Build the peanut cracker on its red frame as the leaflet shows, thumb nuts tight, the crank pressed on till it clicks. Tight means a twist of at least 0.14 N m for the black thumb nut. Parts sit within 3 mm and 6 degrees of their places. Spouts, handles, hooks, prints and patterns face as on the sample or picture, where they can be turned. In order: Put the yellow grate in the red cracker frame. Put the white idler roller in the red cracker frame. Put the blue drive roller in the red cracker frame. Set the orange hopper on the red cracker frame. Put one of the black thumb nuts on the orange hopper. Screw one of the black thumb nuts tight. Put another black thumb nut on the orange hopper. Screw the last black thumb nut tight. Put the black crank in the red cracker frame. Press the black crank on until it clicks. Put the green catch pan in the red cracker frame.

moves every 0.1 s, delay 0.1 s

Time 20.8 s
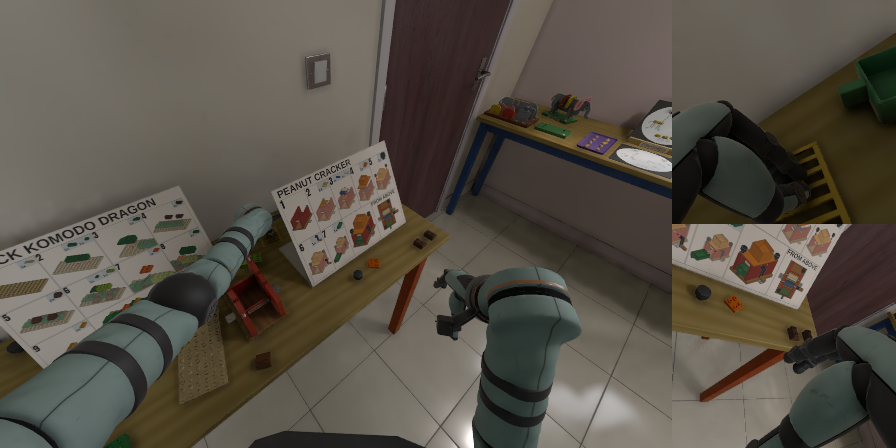C545 R550612308500600497503503600081t513490603i518589604m503590605e557627246 L445655397524595519562500422001t512472603i517460604m503457604e441591299 E502540

L500497497m500504499
hold
Lt502490498
hold
hold
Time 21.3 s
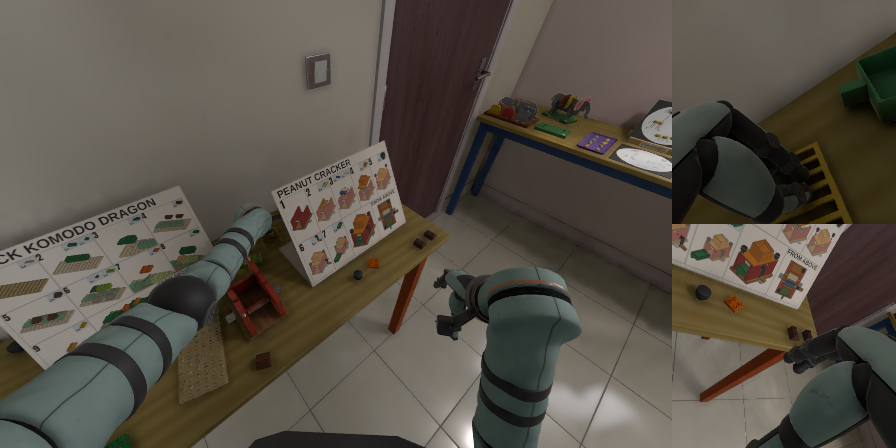C545 R550612308500600497503503600081t513490603i518589604m503590605e557627246 L445655396524595519562500422000t512473604i519462604m503459605e441592298 E502540

Lt500495499i499503499m500501499
L500498498t500500499i500501500m500501500
Lt500501500i499500500m500499500
Lt500502500i500499500m500498500
Lt500502500i500498501m500497500
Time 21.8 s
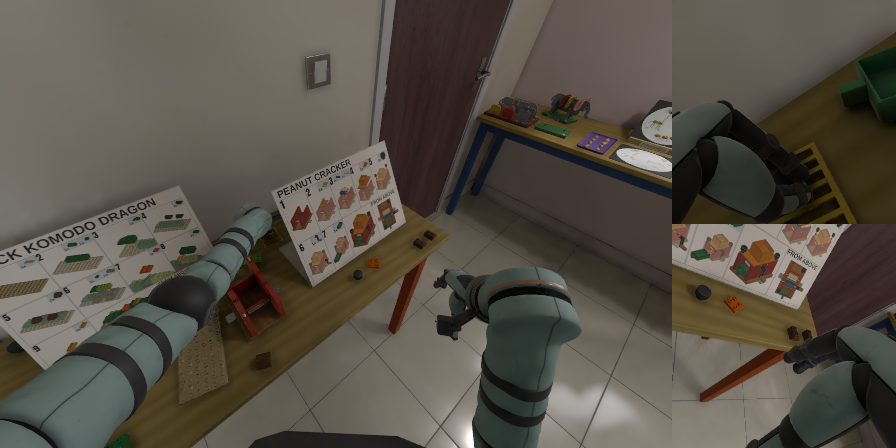C545 R550612308500600497503503600081t513490603i518589604m503590605e557627246 L445655396524595519562500422003t512475604i518461605m503458605e441592298 E502540

Lt500503500i501497501m500497500
Lt500505500i501488501m500492500
Lt500503500i500486501
Lt501500500
Lt500497500i499495499
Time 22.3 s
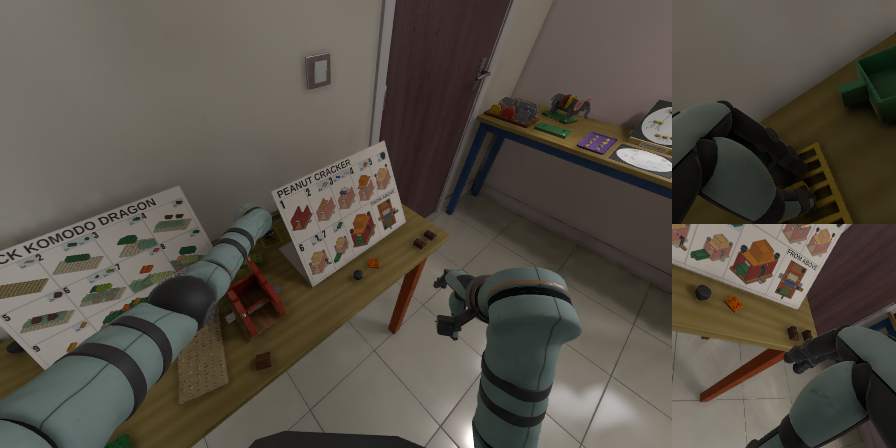C545 R550612308500600497503503600081t513490603i518589604m503590605e557627246 L445655396524595519562500422015t512479604i519453606m503451605e441592298 E502540

L500498498501501500500t500496500m501499500
L500498497501503500500t500496500i499501500
L499498495500506501500t500497500
L498498494499510501500
L498497495500510500500
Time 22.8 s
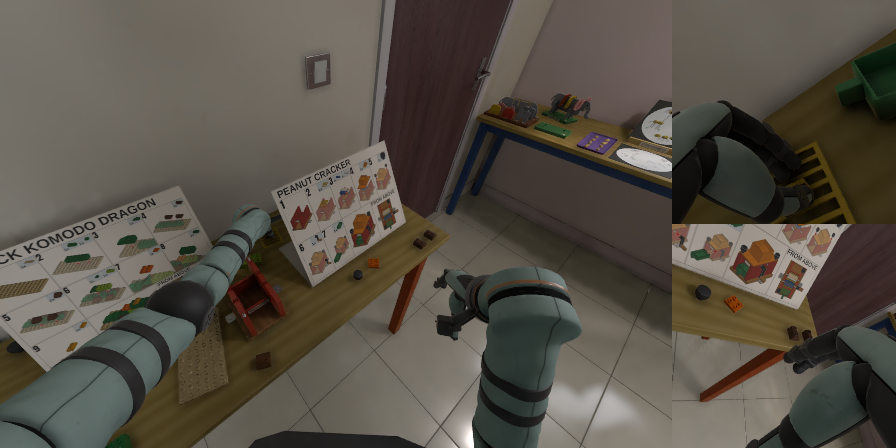C545 R550612308500600497503503600081t513490603i518589604m503590605e557627246 L445655396524595518558501419014t513475604i518448605m504448605e439595297 E502540

L499498496500508500500
L500498497500505500500
hold
L500498498
hold
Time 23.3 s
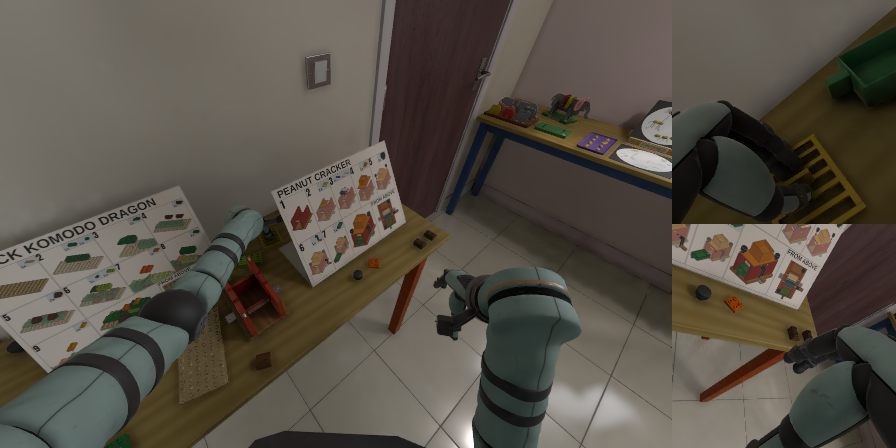C545 R550612308500600497503503600081t513490603i518589604m503590605e557627246 L445655394526595514548500412013t513474604i517448605m504448605e436597295 E502540

Lt500496500i500505500m500504500
hold
Lt500496501i500506500m500504501
Lt500496500i500506499m500504500
Lt500495500i500505500m500505500
Lm500505500
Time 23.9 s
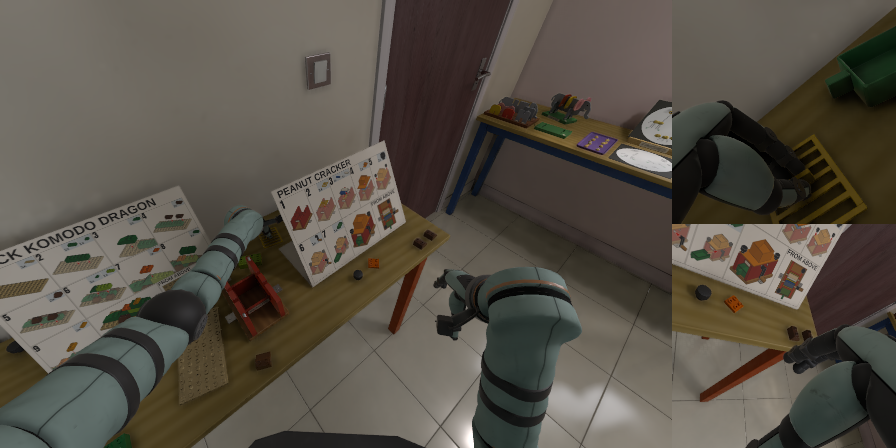C545 R550612308500600497503503600081t513490603i518589604m503590605e557627246 L445655394526595515548500412002t513469605i518455605m504454605e436597295 E502540

Lt501494498i500504498m500501499
Lt501487495i499508496m500502498
Lt502482492i499510494m500503497
Lt502484493i499510495
Lt502484494i499511496m500505498
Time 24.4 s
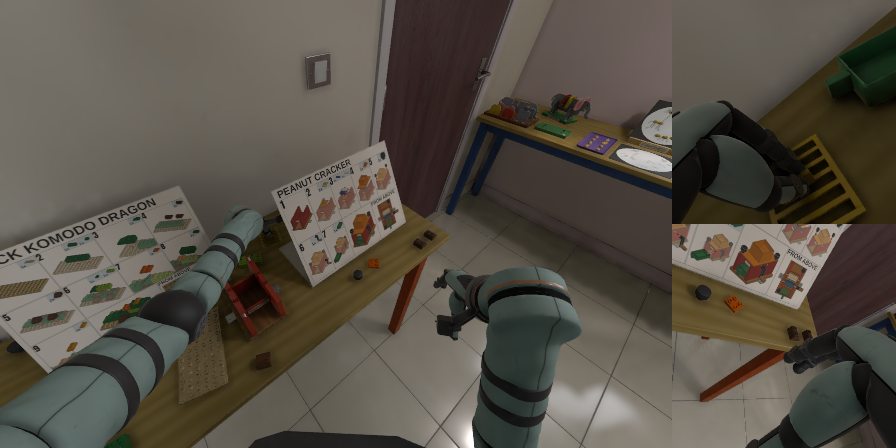C545 R550612308500600497503503600081t513490603i518589604m503590605e557627246 L445655394526595515548500412000t513467604i517456605m504455605e436597295 E502540

Li499512495
hold
hold
L496494497
L490489494
